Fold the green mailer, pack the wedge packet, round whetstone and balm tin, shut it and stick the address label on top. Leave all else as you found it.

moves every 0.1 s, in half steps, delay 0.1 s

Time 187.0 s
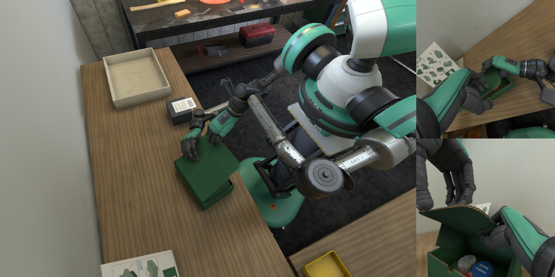C556 R493683352525537410442432456007t510534624i516554625m504557624r488559621l473559609e565679446 L514666367506600504585493553030t515476625i521431625m504431625r488431621l473428610e574624303

Rt507522492r500499500l498500500 L511546508477500535500
L506546504479500534500
Rt508523492l498498500 L502548499479500534500m500497502
L496548495478500533500m500496503
L492546493480500532500
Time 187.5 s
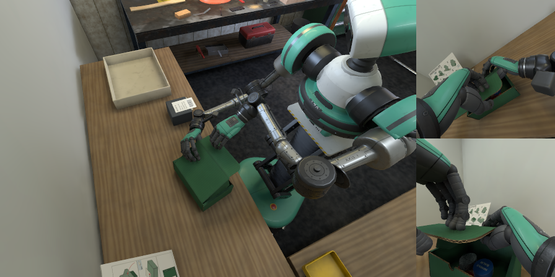C556 R493683352524536410442431457007t510533624i522552624m504558624r488560621l473560610e565679446 L515676368475596485581529551029t515476625i521432625m504433624r488431621l473428610e573627306

Rt509523491i497487494l498496499 L485540487482500526500m500496503
L482534484486500522500m500495503
Rt510524491 L476526483488500517500i501496502m500494503
L477520484491500513500i501495502m500494502
L483512488494500507500i501494502m500494502
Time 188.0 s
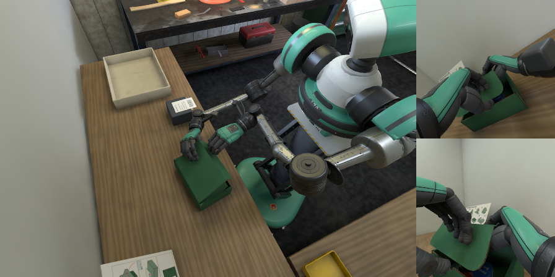C556 R493683352525536410442431457007t511534624i518554625m504557624r488558621l471557609e565679446 L511683365456586473573551545028t515476625i521434625m504433626r488431621l473428610e572630310

L489506492m500493501
Li501493501
Rt511523491r500499500
Li501493501
R504504500503498505500t512527489i501483493m500498499r500498500 L496508495497502504500
R506510504502488513500t512528488 L498520496493508512500i500493501
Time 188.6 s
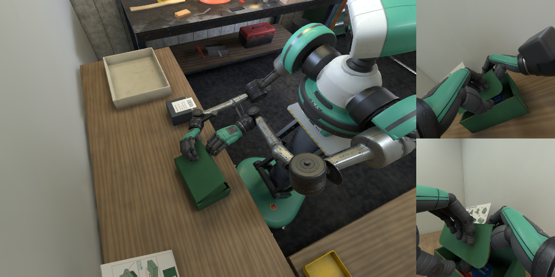C556 R493683352525536410442431456007t511534624i518554625m504557624r488558621l471557609e565678446 L509684364454584472572554544030t515476625i521432625m504431625r488431621l473428610e572631310

R509516505501484520500l502498500 L500532496489510519500i500493501
R510520506499488521500i504482492 L502536495488512521500
R510520506500494518500i504481491r500498499 L502536495490512520500e510532502
R512520506500496518500i501480491 L502536495489512519500m500497501e516542497
R513516505501494520500 L499528494490510516500i500498500e515538495
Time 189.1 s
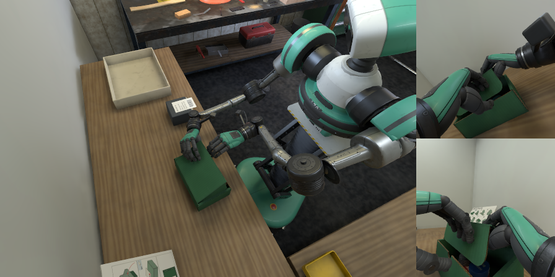C556 R494686353528538412456423453007t516535624i524555626m504558624r488558621l473555609e562677443 L510690364440574470566567534032t515476625i521427626m504430626r488431621l473428610e573635311

R512520506501494520500 L499518494i500500499m500498501
R512518506500494518500t507527488i496479490l500499500
R512520506500494518500 Li500501500m500496501
R511520504501496515500 Li500501500
R508518503 L493498494m500492501
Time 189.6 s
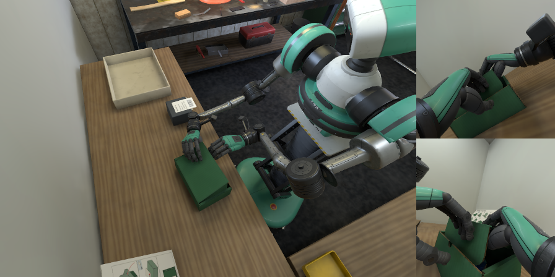C556 R495688354524540412469417454007t517535624i523557626m504558624r488557621l473554609e561677441 L511694364433568470562574528030t515476625i521428625m504434625r488431621l473428610e575640311

R506516504504498503500t505525489i498478491m501497499r500499500 L496484495501498497500i500501500e504500489
L501460497500498496500m500490502e511506477
L503434492503498492500m500489503e522508458
Rt503525489i494477489 L498414481507500486500m500489503e523496447
R507508501 L485418463510500480500m500491502
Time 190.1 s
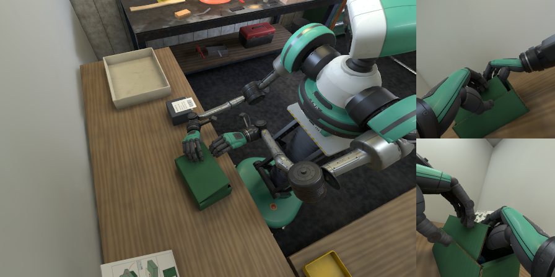C556 R495690354523541412474415454007t519536624i527557626m505558624r488557621l473554609e561677441 L512688364435570470564571529030t515476625i521431625m504431625r488431621l473428610e577641307

Rt501526489i494476488 L467442445511500472500m500502499
Ri499477489 L448472432514500469500m500506498
L435498424517500465500m500507499e522472452
L448516438513500472500e516482468
L475528466509500482500e509496487
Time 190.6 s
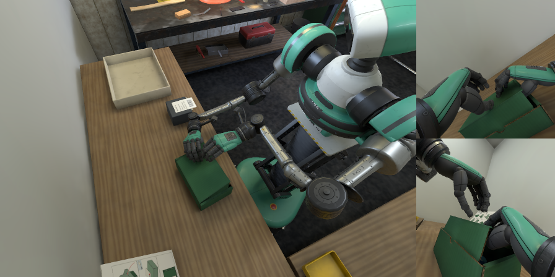C556 R496689354524540412475415454007t516536624i519557626m505558624r488557621l473554609e561677441 L504677351454586479578551535031t515476625i521430625m504429625r488431621l473428610e582635293

L496530491505500491500
hold
hold
L500502500t500501500
hold
hold
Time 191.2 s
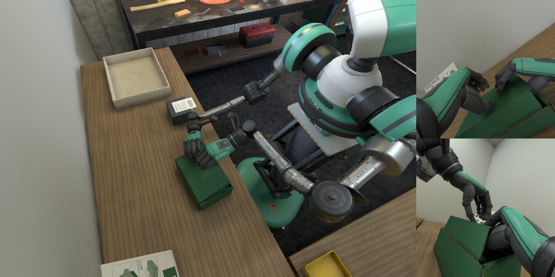C556 R496689354524540412475415454007t515536624i519557626m505558624r488557621l473554609e561677441 L501681347461591482582542538029t515475624i521430625m504431626r488431621l473428610e584635292

Lt500502500
R498506501t502514496i501488496m500499500
R498504501t500499500i500499500m500499500r500499500
R498500501i500501500m500501500r500501500l500501500 Lt500503500
R499496503t500499500i499501500m500502500r500502500l500502500
R499492503t500499500i499502500m500503500r500503500l500503500
R500488504503502501500t500498500i499502500m500503500r500504500l500504500
R497488508503504501500t500493499i500509499m500509500r500509500l500511500e501500520 Lt501503501
